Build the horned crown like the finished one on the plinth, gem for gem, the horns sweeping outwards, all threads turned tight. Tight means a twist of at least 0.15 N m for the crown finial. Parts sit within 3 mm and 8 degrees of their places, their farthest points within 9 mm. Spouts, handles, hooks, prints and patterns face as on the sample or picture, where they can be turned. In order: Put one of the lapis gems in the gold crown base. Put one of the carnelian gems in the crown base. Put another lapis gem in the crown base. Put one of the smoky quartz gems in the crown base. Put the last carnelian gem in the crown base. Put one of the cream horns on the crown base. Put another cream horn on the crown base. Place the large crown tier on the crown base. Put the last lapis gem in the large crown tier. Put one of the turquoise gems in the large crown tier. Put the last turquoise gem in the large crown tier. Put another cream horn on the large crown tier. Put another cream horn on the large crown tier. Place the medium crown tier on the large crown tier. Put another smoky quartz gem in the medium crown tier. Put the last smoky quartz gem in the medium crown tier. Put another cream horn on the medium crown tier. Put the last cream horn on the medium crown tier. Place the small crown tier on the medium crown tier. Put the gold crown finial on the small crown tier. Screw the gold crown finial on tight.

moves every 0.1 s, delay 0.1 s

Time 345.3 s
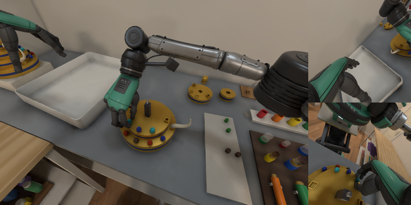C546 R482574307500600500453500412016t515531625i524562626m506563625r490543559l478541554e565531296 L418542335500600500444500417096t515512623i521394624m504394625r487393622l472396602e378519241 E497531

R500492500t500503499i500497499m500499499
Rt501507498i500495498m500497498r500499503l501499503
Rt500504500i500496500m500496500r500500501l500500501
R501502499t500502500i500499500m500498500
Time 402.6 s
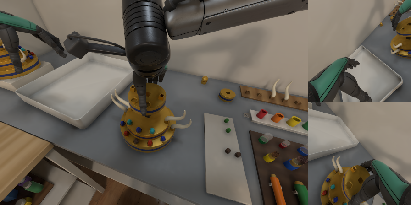C545 R495558316500600498501502600096t514486622i521606624m504605626r488601622l472600604e578492283 L418542336500600500444500417096t515512623i521394624m504394625r487393622l472396602e378520241 E497531

R500509499
R500505499
hold
hold
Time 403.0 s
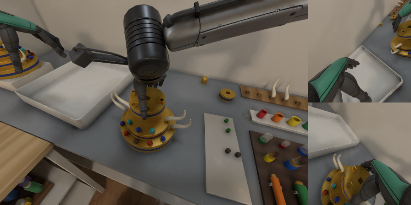C545 R495561315500600498501502600096t514486622i521606624m504605626r488601622l472600604e578493283 L418542336500600500444500417096t515512623i521394624m504394625r487393622l472396602e378520241 E497531

R500505500
R500511500
R500518500
R500520500
R500520499e496505504
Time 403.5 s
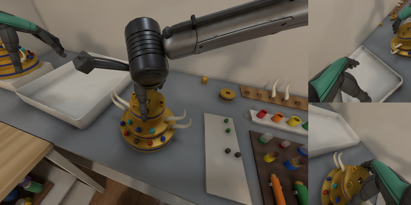C545 R495565316500600498502502600096t514486622i521606624m504605626r488601622l472600604e577495285 L418542336500600500444500417096t515512623i521394624m504394625r487393622l472396602e378520241 E497531

R500517499
R500514500
R500510500
R500506500
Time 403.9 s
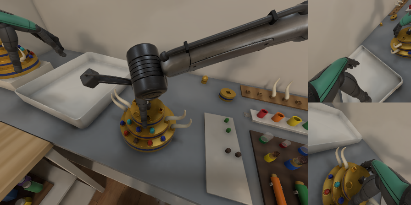C546 R495572315500600498502502600096t514486622i521606624m504605626r488601622l472600604e576497286 L418542335500600500444500417096t515512623i521394624m504394625r487393622l472396602e378519241 E497531

hold
Rt500532505i498483504m501488501r501493501
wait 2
R500499500t500516504i499492503m500494501r500497501
Rt500501500i501500500m499500500r501500500
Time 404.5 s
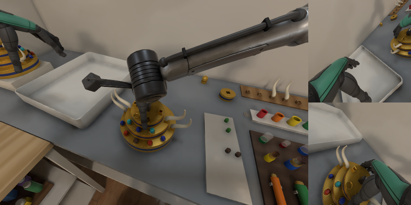C546 R495574315500600498501502600096t514485622i521606624m504605626r488601622l472600604e576497287 L418542335500600500444500417096t515512623i521394624m504394625r487393622l472396602e378519241 E497531

Rt500499500i500501500m500501500r500501500l500501499
Rt500499499i500501499m500502499r500502500l500502499
R500499499t500499499i500502499m500503499r500503500l500503498
Rt500498498i500502498m500503498r500503500l500503498
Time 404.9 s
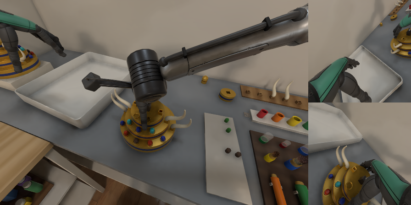C546 R495573315500600498502502600096t514484621i521608623m504608625r488604622l472602603e576497287 L418542335500600500444500417096t515512623i521394624m504394625r487393622l472396602e378519241 E497531

Rt500496498i500505497m500506497r500509497l500506496
R501499500m500505497r500509496l500507496
Rl500506496
Rt501500500
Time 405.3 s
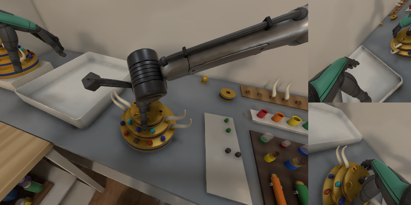C546 R495573315500600498502502600096t514480619i521613620m504613622r488613618l472610599e576497286 L418542335500600500444500417096t515512623i521394624m504394625r487393622l472396602e378519241 E497531

Rl500501499
R500497500l499503497
R500491500
R500482500
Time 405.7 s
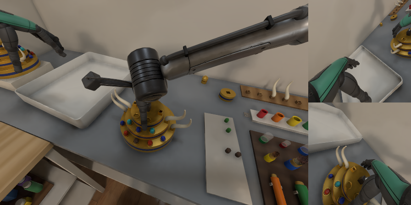C546 R495572315500600498502502600096t515480619i521613620m504614621r488614618l472609599e576497286 L418542335500600500444500417096t515512623i521394624m504394625r487393622l472396602e378519241 E497531

R500474500
R500473500e504490493
R500478500e502489493
R500486499
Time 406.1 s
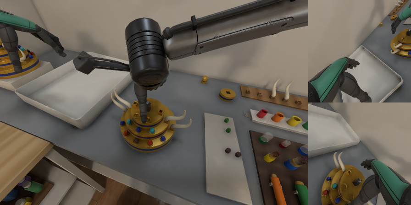C545 R495562316500600498502502600096t515480619i521613620m504614621r488614618l472609599e578493284 L418542335500600500444500417096t515512623i521394624m504394625r487393622l472396602e378519241 E497531

hold
hold
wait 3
Rt500501500i500499501r500499500
Rt500503501i501497502m501498501r500477503l500494503
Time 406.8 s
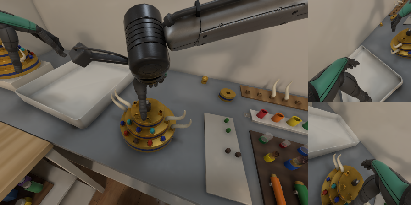C545 R495561315500600498501502600096t515481619i521613620m504614621r488614618l472609599e578493283 L418542335500600500444500417096t515512623i521394624m504394625r487393622l472396602e378519241 E497531

Rt500506503i502494504m502495503r500445491l503463507
Rt500507504i502493504m502494504r502432461l506436487
Rt500506503i502495502m502495503r502453450l506440460
Rt500503501r502482460l504470456
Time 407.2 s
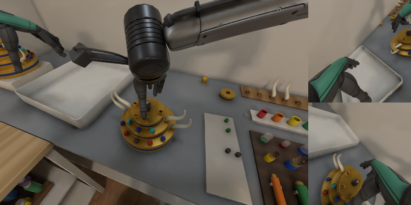C545 R495561315500600498501502600096t515487623i523605624m506608625r489543585l478544589e578493283 L418542335500600500444500417096t515512623i521394624m504394625r487393622l472396602e378519241 E497531

Rl501494472
Ri500503499
Rr500500498l500500496
R501499500t500508502i500499500m500497500
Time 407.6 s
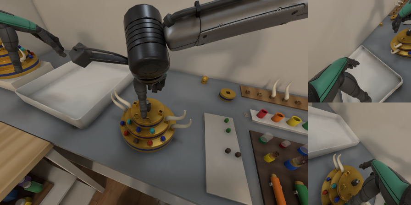C545 R495561315500600498501502600096t515488623i524603625m506607625r490540567l478539561e578493283 L418542335500600500444500417096t515512623i521394624m504394625r487393622l472396602e378519241 E497531

R504497498500494500500t500514502i500493500m500491500r500500499
R509495497500488500500t500517501i500490500m500488500
R513494495500483501500i500493499m500488500
R515493495500481501500t500510500i500492499m500488500
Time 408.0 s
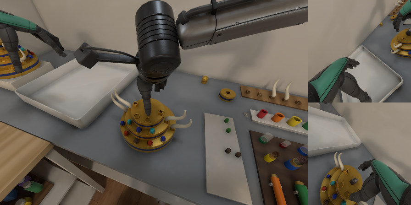C545 R498559314500600498488502599074t515505624i523593626m506595625r490540566l478539560e585494281 L418542335500600500444500417096t515512623i521394624m504394625r487393622l472396602e378519241 E497531

R515493494500480500500t500511500i500489500m500488500
R515493494500479500500t500515500i500488500m500488500
R515494494500479500500t500512500i500488500m500488500e530511484
R516494495500480500500t500510500i500488500m500488500e529511483
